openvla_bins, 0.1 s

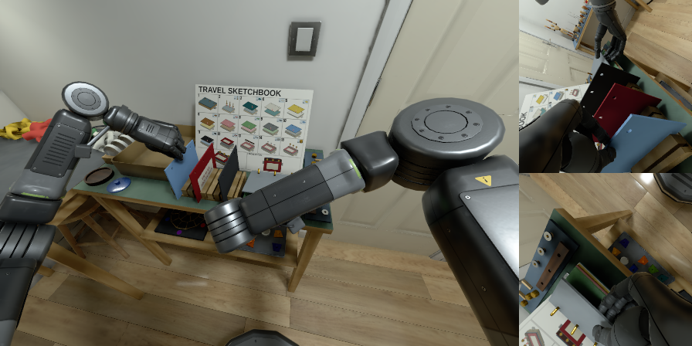R 26 60 491, 22 -57 80, 16 82 54, 12, tips 15 33 125, 21 61 126, 4 59 125, -13 61 121, -28 63 109. L -249 -49 528, 9 38 92, -98 -12 14, 0, tips 15 -40 124, 16 -53 125, 6 -44 68, -9 -40 60, -21 -40 54. Base. Head 4 33. Camera 1258, -1 -73 -68

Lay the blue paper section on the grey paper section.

126 130 118 128 128 128 38 128 128 128 128 128 128 128 129 129 128 128 128 128 128 128 127 116 117 128 128 128 0 128 128 128 128 128 128 128 128 127 128 127 127 128 127 127 128 128 128 128 128
